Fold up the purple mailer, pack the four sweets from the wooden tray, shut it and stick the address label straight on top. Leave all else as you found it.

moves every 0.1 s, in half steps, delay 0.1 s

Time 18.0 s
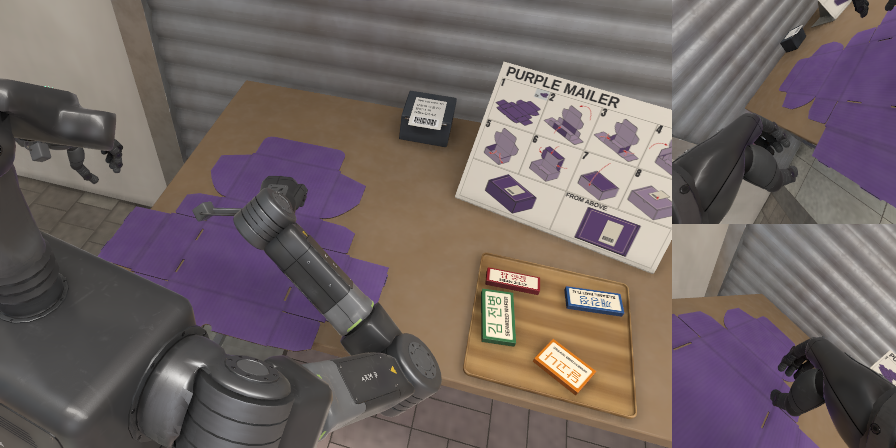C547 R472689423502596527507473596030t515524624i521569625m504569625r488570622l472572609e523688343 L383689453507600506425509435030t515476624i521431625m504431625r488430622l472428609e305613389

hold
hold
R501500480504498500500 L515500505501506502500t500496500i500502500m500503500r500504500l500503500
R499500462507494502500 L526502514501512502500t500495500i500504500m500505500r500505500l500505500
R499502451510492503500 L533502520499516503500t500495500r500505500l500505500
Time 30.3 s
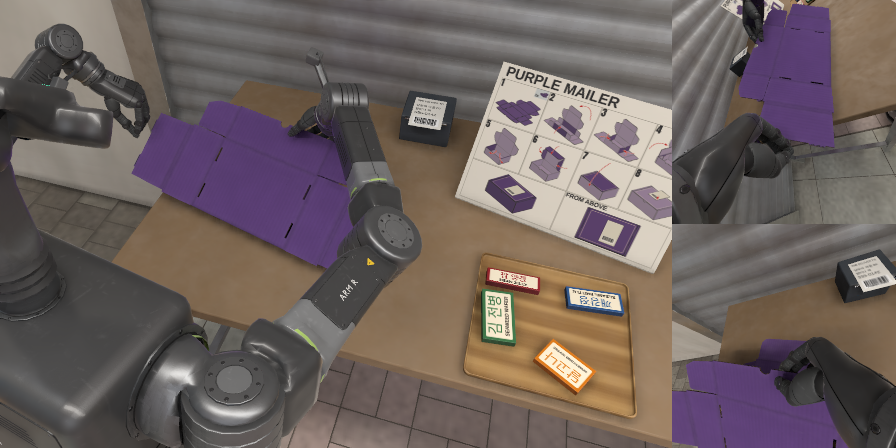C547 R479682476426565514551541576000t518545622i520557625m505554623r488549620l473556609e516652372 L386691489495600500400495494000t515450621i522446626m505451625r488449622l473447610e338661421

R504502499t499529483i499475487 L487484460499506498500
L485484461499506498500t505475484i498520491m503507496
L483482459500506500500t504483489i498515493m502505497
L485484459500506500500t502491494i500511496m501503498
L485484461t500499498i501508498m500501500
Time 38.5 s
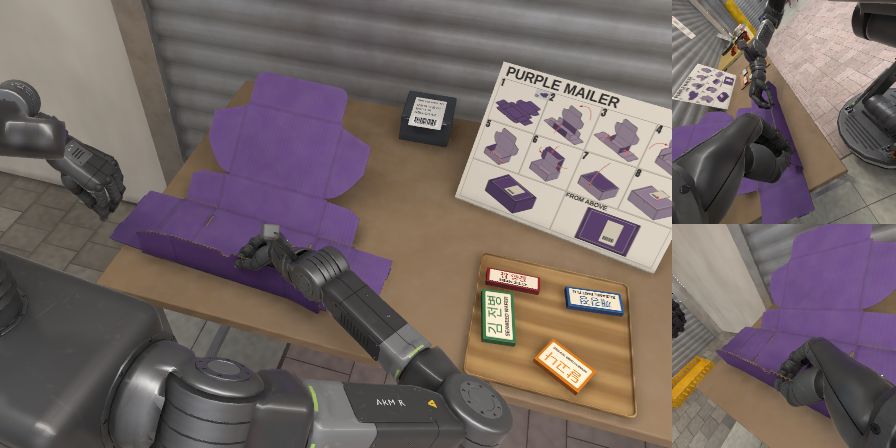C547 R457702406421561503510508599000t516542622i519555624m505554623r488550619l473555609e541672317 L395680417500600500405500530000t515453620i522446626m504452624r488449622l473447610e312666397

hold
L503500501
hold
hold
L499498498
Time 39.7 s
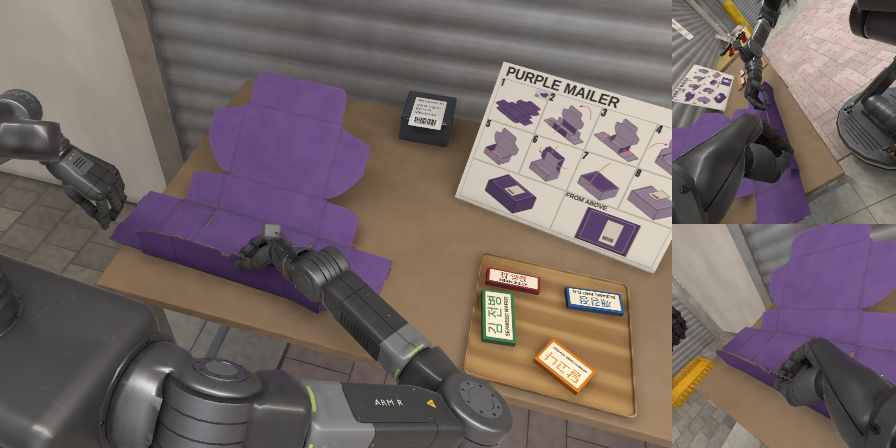C547 R457702406420560504510507599000t517542622i519555624m505554623r488550619l473555609e541672317 L396686412500600500405500532000t515453620i522446626m504452624r488449622l473447610e310669393

R499514498 L527578488
L533574496500502500500
L534550524500502500500
L534522551
L535504570
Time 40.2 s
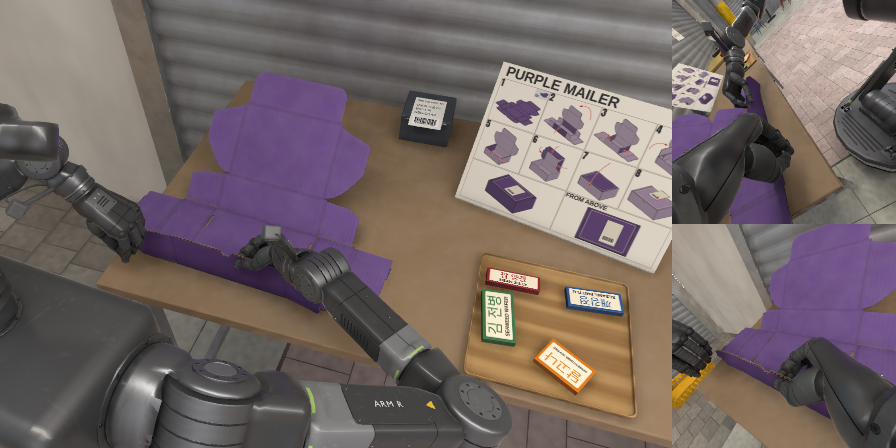C547 R457702406420560504510507599000t517543622i519555624m505554623r488550619l473555609e540672317 L403702413500600500406500535000t515453620i522446626m504452624r488449622l473447610e316677393

L537502572
L544500567
R499514496 L551502558
L562500541
L570500523
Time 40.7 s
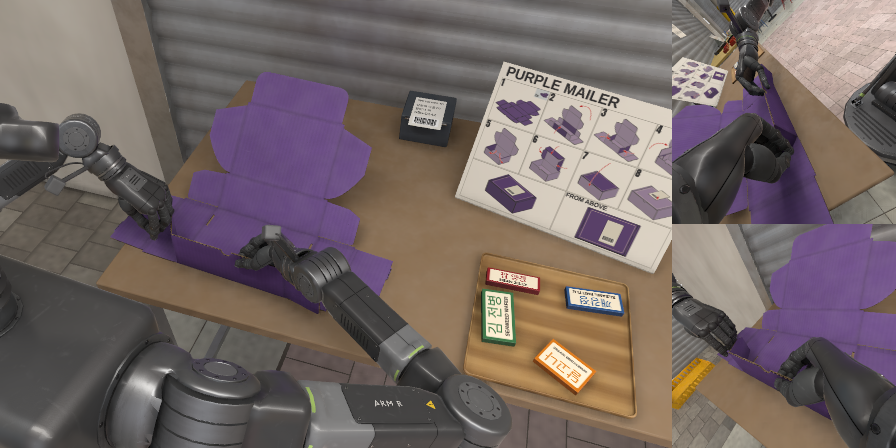C547 R457703406420560504510507599000t517542622i519555624m505554623r488550619l473555609e540672317 L413703428500600500406500535000t515453620i522446626m504452624r488451621l473447609e332679403

L574498498
L575502477t498501501
L568502458
L556500449m500499501
L533498462
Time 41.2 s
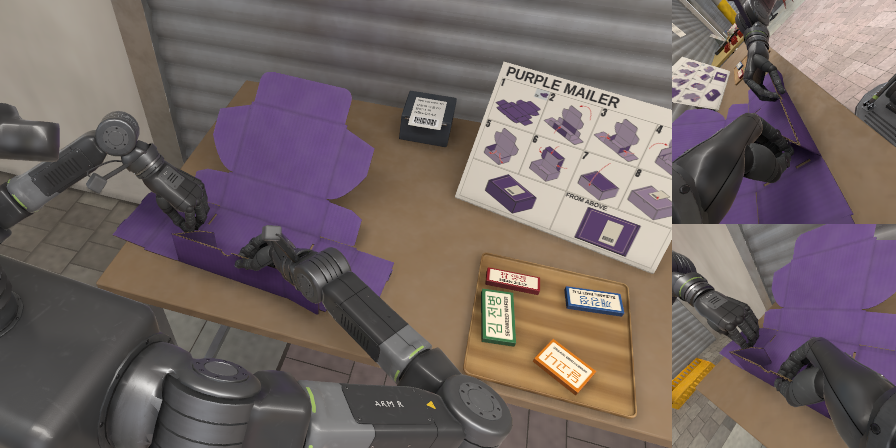C547 R457703406420560504510507599000t517542622i519555624m505554623r488550619l473555609e540672317 L430703425500600500406500535000t515454620i522446626m504452624r488449622l473447609e344682406

L513498482
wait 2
Rt497531482m500497500r500498499
Lt498502500
Lm500499500
hold
Lt498502501
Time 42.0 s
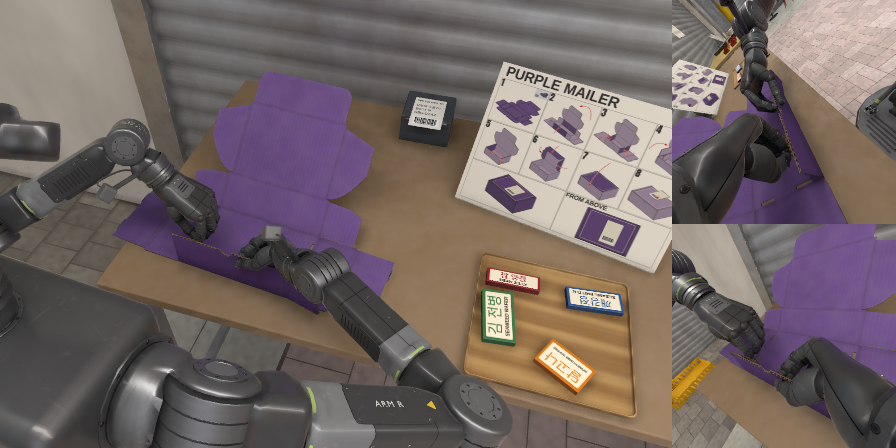C547 R457702406420560504510507599000t517542622i519555624m505554623r488550619l473555609e541672317 L433703422500600500406500535000t515454620i522446626m504452624r488449622l473447609e345682406

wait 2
L499492503
Rm500496498 L501464525
L502432551499500498500
L487418569499494492500
L466428570498490484500
L432456564497484475500
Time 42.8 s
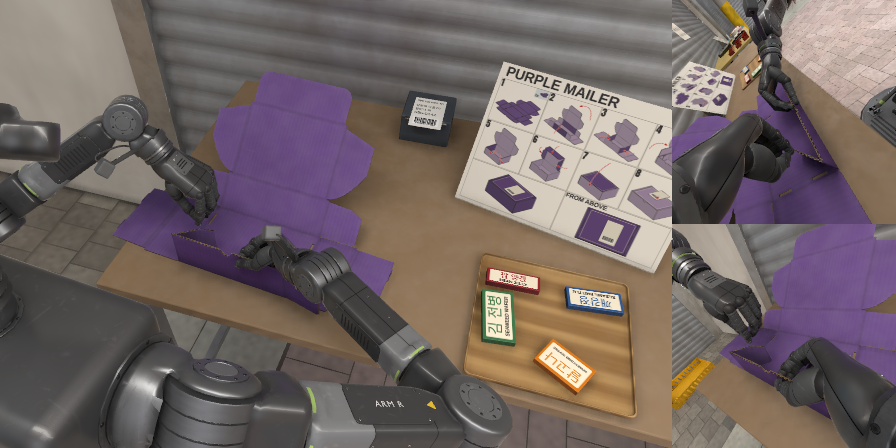C547 R457702406420560504510507599000t517542622i519555624m504554623r488550619l473555609e540672317 L432691431503600500406503533000t515454620i522446626m504452624r488449622l473447609e346676410

L406482556494482468500
L390504554494480466500
L394512554496480465500
L413532564496480467500t499503501
L438552574496480467500
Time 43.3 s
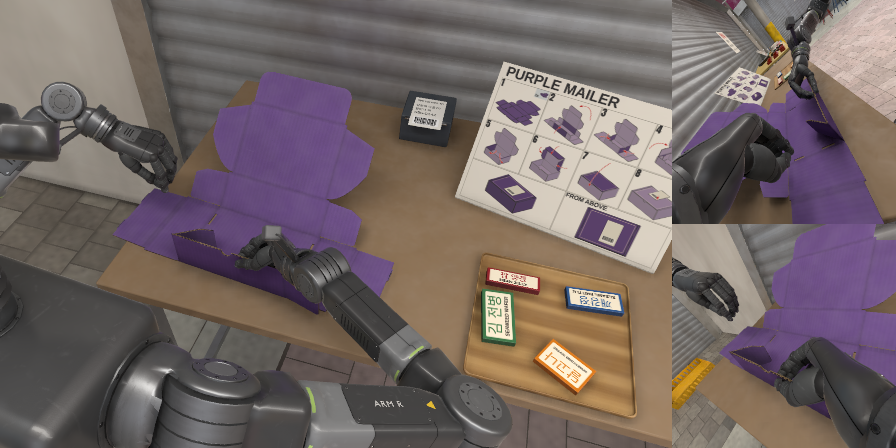C547 R457702406420560504510507599000t517542622i519555624m504554623r488550619l473555609e541672317 L410689446531595499406530517000t515454620i522446626m504452624r488449622l473447609e326680399

L464568582496480467500
L483572585496480467500
L507564589494480468500
L526554586495482470500
L525532557499488479500
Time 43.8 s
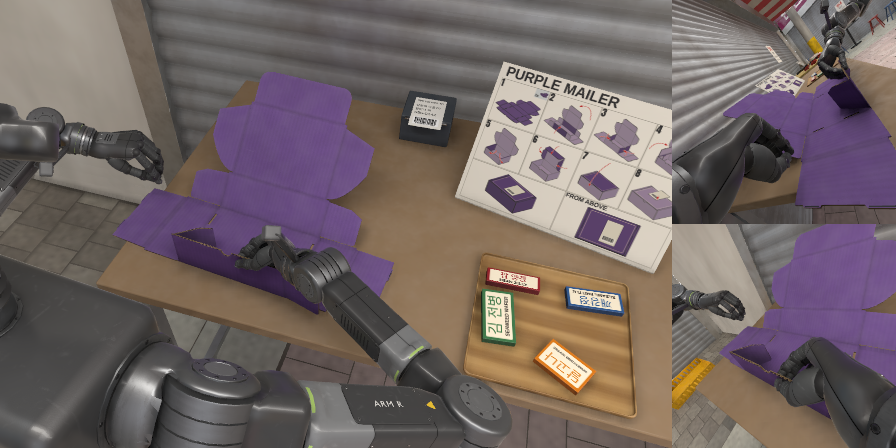C547 R457702406420560504510507599000t517542622i519555624m504554623r488550619l473555609e541672317 L405704466556583502417556500000t515454620i522446626m504452624r488449622l473447609e336687398

hold
hold
hold
hold
L521516535497494493500
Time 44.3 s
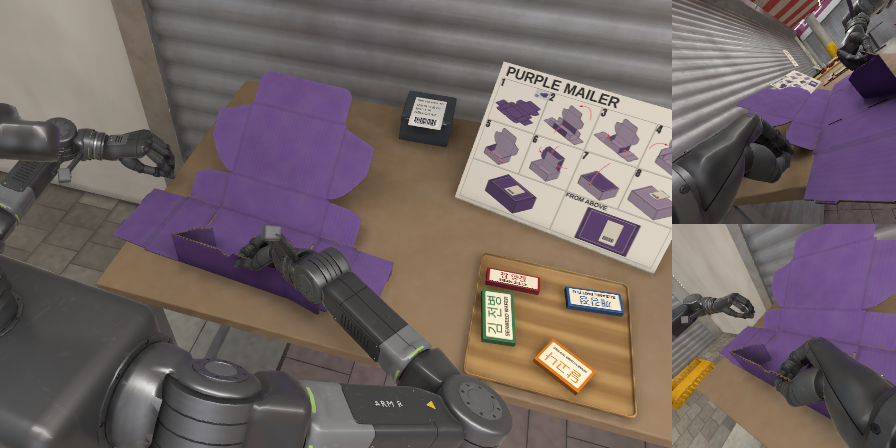C547 R457702406420560504510507599000t517542622i519555624m504554623r488550619l473555609e541672317 L408706471561579505421561497000t515454620i522446626m504452624r488449622l473447609e339688399

L544532561497490486500
L578534544498492488500i500502499
L589520503
L558506466
L511496445501496504500e455540453
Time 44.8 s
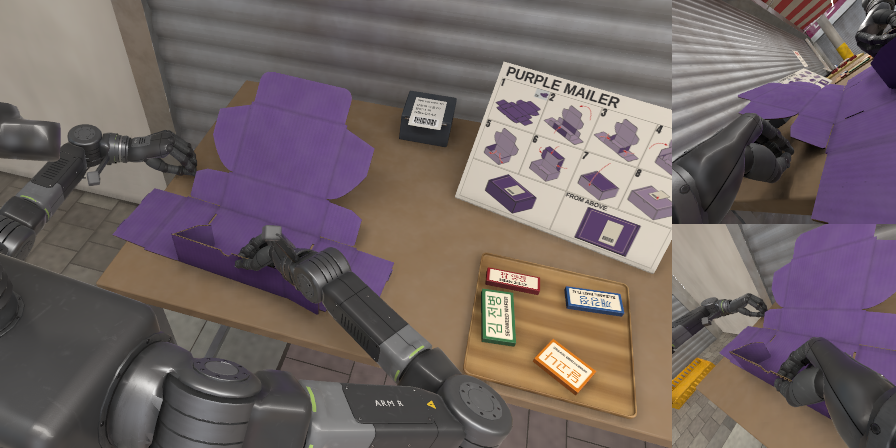C547 R457702406420560504510507599000t517542622i519555624m504554623r488550619l473555609e541672317 L422712478566575506426567493000t515454620i522446626m504452624r488449622l473447609e352689402

L482492434500494504500
L480490429500494504500
L491480429500498511500
L507472427497500516500
L525472442496504518500
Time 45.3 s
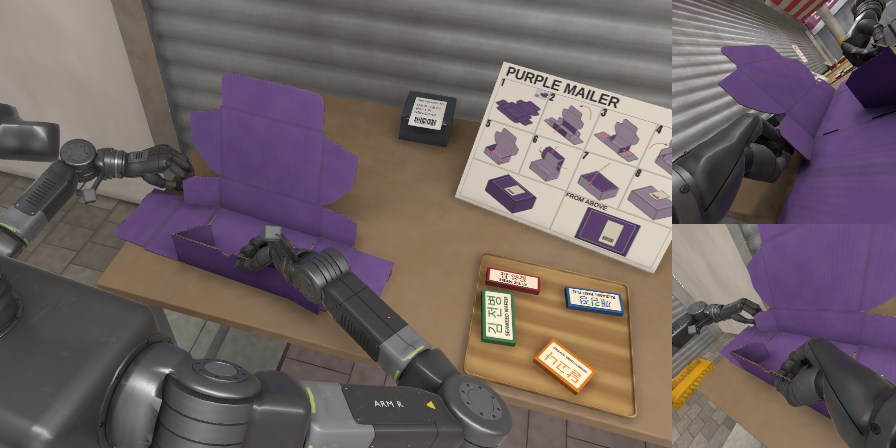C547 R457702406420560504510507599000t517542622i519555624m504554623r488550619l473555609e541672317 L420709462561579509422562490000t515454620i522446626m504452624r488449622l473447610e336695390

L536480454497508520500
L543484467499510520500
L546486470499510520500i499502500
L547492478498510522500
Rt496531482i500479489r501498500 L546496487498510524500
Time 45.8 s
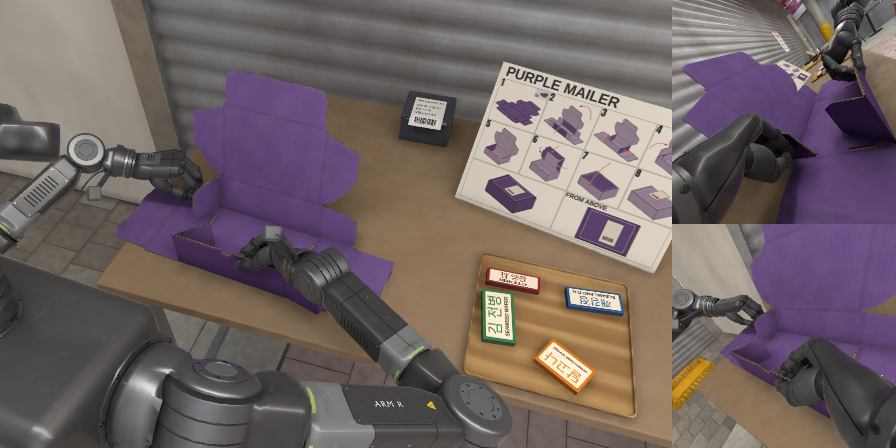C547 R457702406420560504510507599000t517542622i519555624m504554623r488550619l473555609e541672317 L429705451547588504412547494000t515454620i522446626m504452624r488449622l473447610e338691395

L547502493499510526500t499502500i500502499
L545504494500510523500
Ri498481490 L530502495499508515500
L512500498
L502500499501500502500
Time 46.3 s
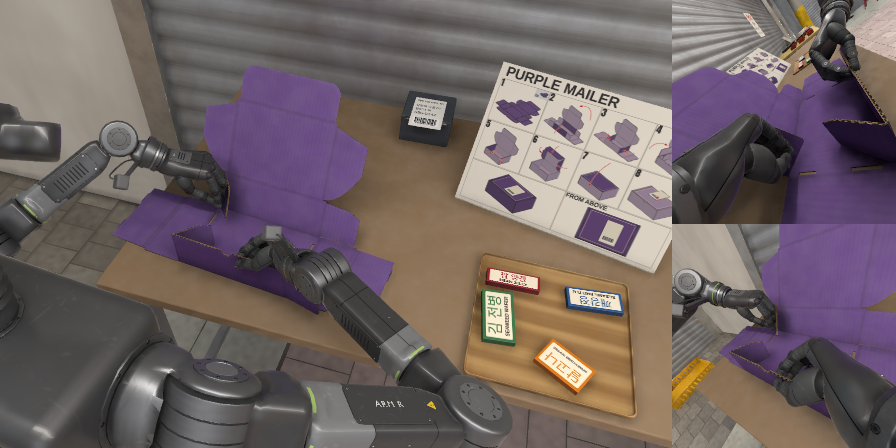C547 R457703406420560504510507599000t518542623i522555624m504553623r489550620l473555609e541672317 L438706449531595500405531501000t515455620i522447626m504452624r488450622l473447610e346687402

hold
hold
L497492497
L489458483
L476424469m500498501
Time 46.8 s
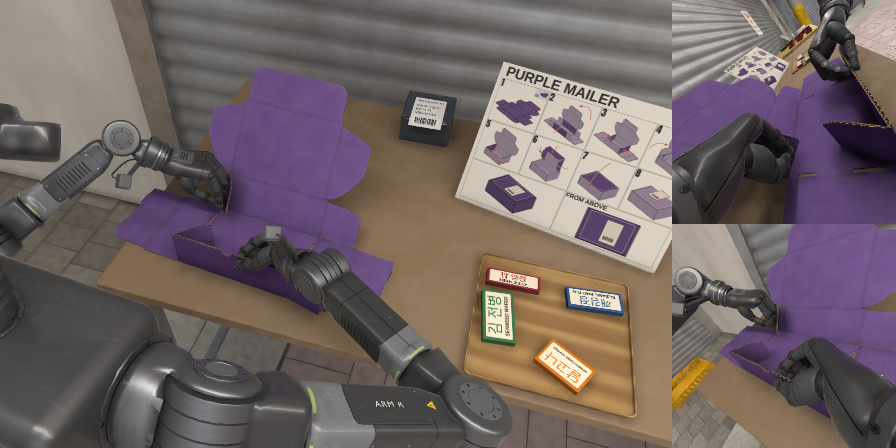C547 R457703406420560504510507599000t518542623i522555624m504553623r489550620l473555609e541672317 L437705449531595500405531501000t515455620i522447626m504452624r488449622l473447610e344687402

L449420472501494497500t498509502i500495500m499491502r499493501l498493501
L427440487502486495500t498524503i501484501m498476504r499482501l498482501
L421460495503476490500t498531502i500480501m500476501r500478500l499476500
L428470495504470488500t500524501i499481500r501479499l501481499
L432480489504466488500t501512500i499488499m501489498l501488499
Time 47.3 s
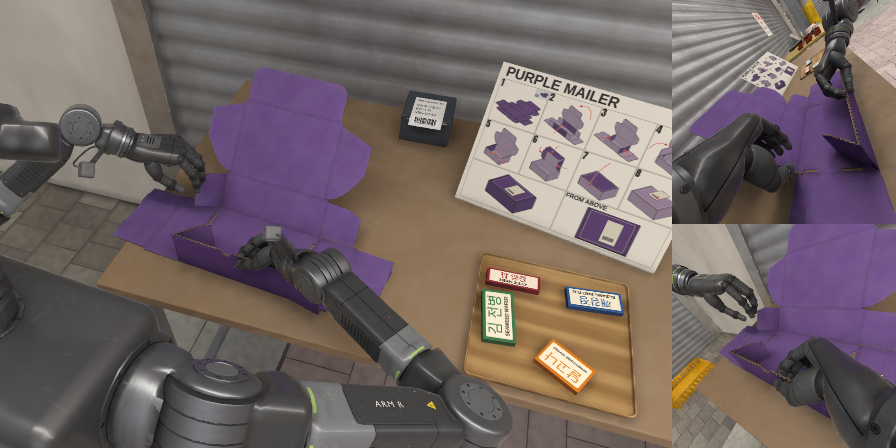C547 R457703406420560504510507599000t518542622i522555624m504554623r489550620l473555609e541672317 L424690444535594506407535490036t513481623i522430627m503429627r487430622l471426610e327684396

L434488482504464488500
L435496473504464488500
L436504466506464487500t501499501
L439508461507464489500
L442510460507466489500
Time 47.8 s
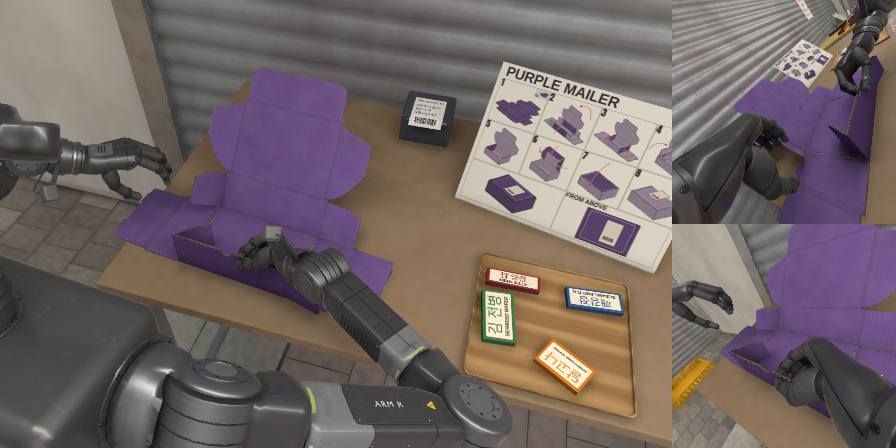C547 R457703406420560504510507599000t518542622i522555624m504554623r489550620l473555609e541672317 L407688439540589522418546465052t514487623i522421626m504420625r488420622l472418610e307683376

L443512461506466487500
L443516461504464488500t501499501i499500500
L449528466504464488500
Rr500497498 L455542472505464490500
L470564483505466490500
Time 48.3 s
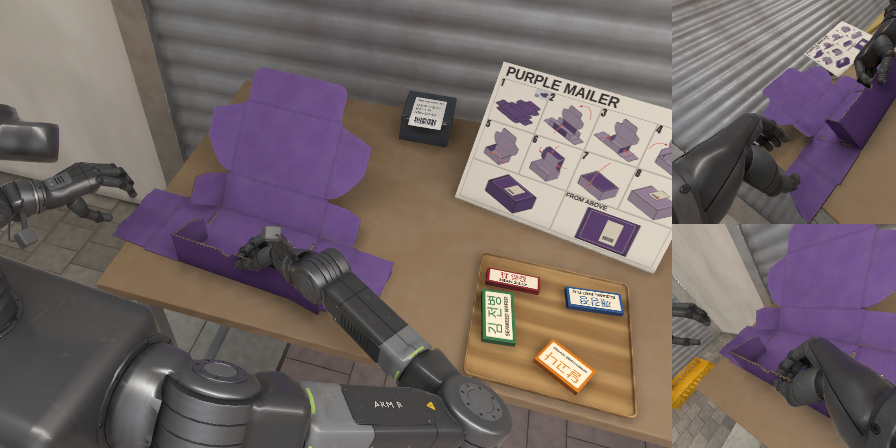C547 R457703406420561504510507599000t518542622i522555624m504554623r489550620l473555609e541672317 L394692430541583539438556446050t515486625i521421626m504420625r488420622l472418610e304690347

L486574492504470492500
L497556499502482495500
L503526501
hold
hold
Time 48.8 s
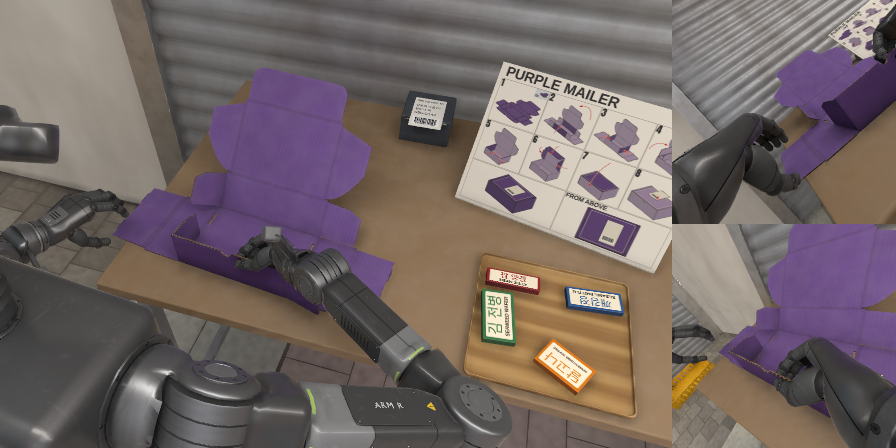C547 R457703406420560504510507599000t518542622i522555624m504554623r488550619l473555609e541672317 L391703428538579548450561438050t515486625i521421626m504420625r488420622l472418610e313698333

hold
L501500502
hold
L500502504
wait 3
R502500506490500502500 L502500506
R504488511483500506500 L503500509
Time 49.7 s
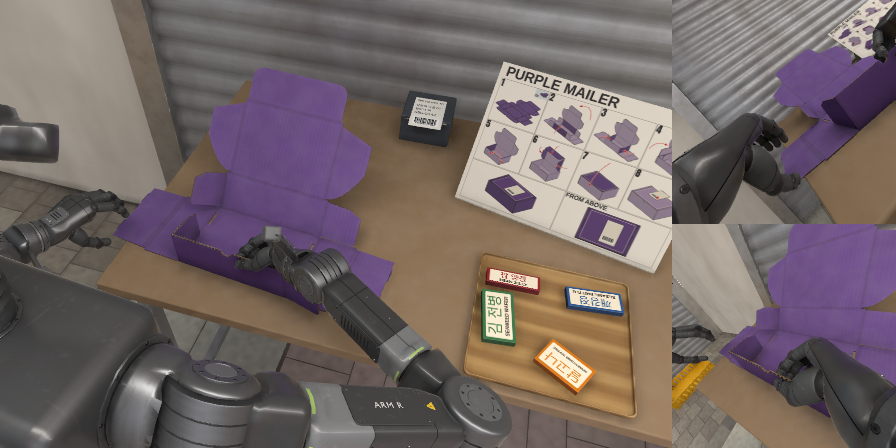C547 R457703406420560504510507599000t518542622i522555624m504554623r488550619l473555609e541672317 L391703429538580547450561438050t515486625i521421626m504420625r488420622l472418610e313698333

R507476519478498508500 L504500511500502500500
R505466519478498510500 L503500509
R505464519479498508500 L503498507500504500500
R506466517479500508500 L503498509
R506466517480500510500 L507502512
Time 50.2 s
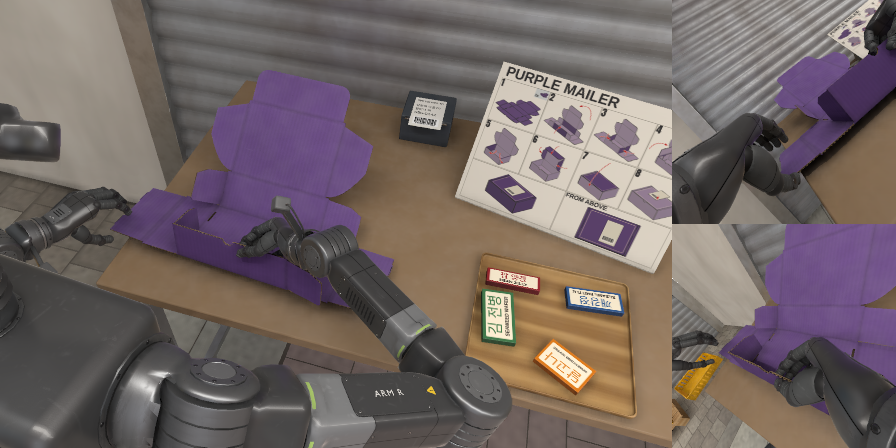C547 R458696409417555494509525596000t517542623i522555624m504554623r488551620l473555609e541668324 L392703431539580547449561439050t515486625i521421626m504420625r488420622l472418610e312698337

R506468515480500510500 L508508516
R503478509 L512510527
L516512537
L517512545
L518510542
